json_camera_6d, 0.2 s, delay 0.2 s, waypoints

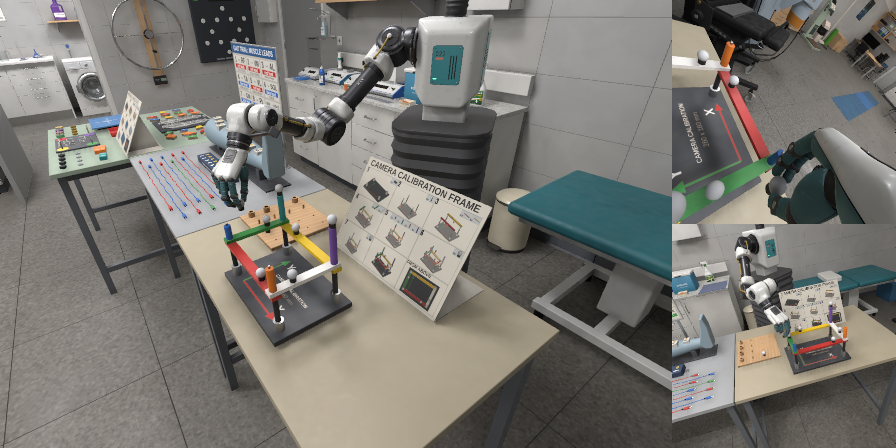R -261 -63 990, 5 85 52, -37 50 -78, 18, tips 15 29 124, 24 61 126, 7 62 125, -10 41 62, -21 39 56. Base. Camera 1466, -4 -86 -52
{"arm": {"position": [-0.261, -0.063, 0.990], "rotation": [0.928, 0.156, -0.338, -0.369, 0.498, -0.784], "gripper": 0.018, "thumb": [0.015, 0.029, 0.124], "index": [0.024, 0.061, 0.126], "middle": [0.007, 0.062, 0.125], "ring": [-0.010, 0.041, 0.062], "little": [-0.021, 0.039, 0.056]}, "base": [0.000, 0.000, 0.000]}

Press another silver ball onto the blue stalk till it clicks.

{"arm": {"position": [-0.288, -0.049, 0.929], "rotation": [0.913, 0.182, -0.365, -0.407, 0.489, -0.772], "gripper": 0.002, "thumb": [0.016, 0.032, 0.123], "index": [0.024, 0.059, 0.125], "middle": [0.007, 0.061, 0.125], "ring": [-0.010, 0.042, 0.061], "little": [-0.021, 0.039, 0.056]}, "base": [0.000, 0.000, 0.000]}
